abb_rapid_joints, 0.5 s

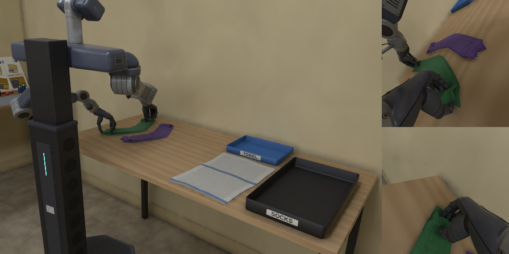R joints -22 71 -68 15 44 -42 32, 687 110 18, 2 0 -100, 97 25 2, 24, tips 15 30 123, 21 68 125, 4 70 125, -12 66 122, -27 67 109. L joints 92 46 -110 115 51 -57 -13, 388 182 17, 1 -2 -100, -75 66 -2, 37, tips 15 -20 124, 21 -72 126, 4 -73 125, -13 -74 122, -28 -75 109. Torso joints 570. Base. Camera -1000 -1082 661, 84 44 -32, 47 -88 3
T_ROB_R: MoveAbsJ [-21.9,70.6,-67.7,15.0,43.6,-42.4,32.5], vmax, fine, tool0;
T_ROB_R: g_MoveTo 23.9;
T_ROB_R: Set_thumb [15.5,30.1,123.5];
T_ROB_R: Set_index [20.9,67.6,125.2];
T_ROB_R: Set_middle [4.2,70.4,124.7];
T_ROB_R: Set_ring [-12.3,65.6,121.9];
T_ROB_R: Set_little [-27.5,67.4,109.4];
T_ROB_L: MoveAbsJ [91.7,45.9,-110.1,115.1,51.0,-56.7,-13.4], vmax, fine, tool0;
T_ROB_L: g_MoveTo 37.3;
T_ROB_L: Set_thumb [14.7,-19.9,124.3];
T_ROB_L: Set_index [20.8,-71.7,125.5];
T_ROB_L: Set_middle [4.1,-72.7,125.2];
T_ROB_L: Set_ring [-12.5,-74.1,121.7];
T_ROB_L: Set_little [-27.9,-75.4,109.0];
Set_torso [570.1];
Set_base [0.0,0.0,0.0];

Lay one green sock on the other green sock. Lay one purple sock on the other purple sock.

T_ROB_R: MoveAbsJ [-17.3,73.1,-70.5,24.8,43.7,-49.5,36.2], vmax, fine, tool0;
T_ROB_R: g_MoveTo 25.6;
T_ROB_R: Set_thumb [14.7,27.5,124.2];
T_ROB_R: Set_index [20.9,67.0,125.1];
T_ROB_R: Set_middle [4.3,69.1,124.7];
T_ROB_R: Set_ring [-12.3,62.7,121.9];
T_ROB_R: Set_little [-27.5,65.5,109.4];
T_ROB_L: MoveAbsJ [88.7,48.7,-103.2,120.0,54.2,-62.8,-9.7], vmax, fine, tool0;
T_ROB_L: g_MoveTo 45.3;
T_ROB_L: Set_thumb [14.7,-13.9,124.3];
T_ROB_L: Set_index [20.9,-79.6,125.7];
T_ROB_L: Set_middle [4.1,-79.5,125.2];
T_ROB_L: Set_ring [-12.5,-80.1,121.7];
T_ROB_L: Set_little [-27.9,-81.4,109.0];
Set_base [-0.2,0.1,0.0];
